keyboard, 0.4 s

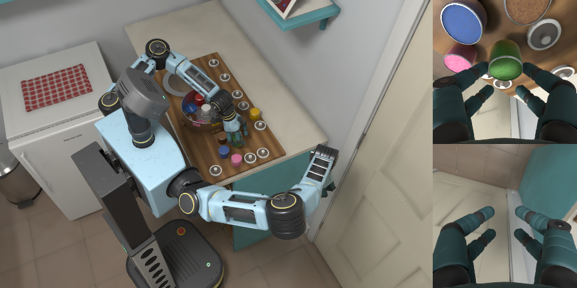R 318 1188 654, 8 99 7, -64 0 77, 26, tips 19 -21 131, 19 21 131, -19 21 131, -19 -21 131. L 54 1244 923, 32 94 -9, 26 0 97, 41, tips 19 29 131, 19 -28 131, -19 -24 130, -19 24 130. Base. Camera 1337, -3 81 58, 100 4 0

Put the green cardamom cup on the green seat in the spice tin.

R> x1 L> a30 r37 w65 e23 x15
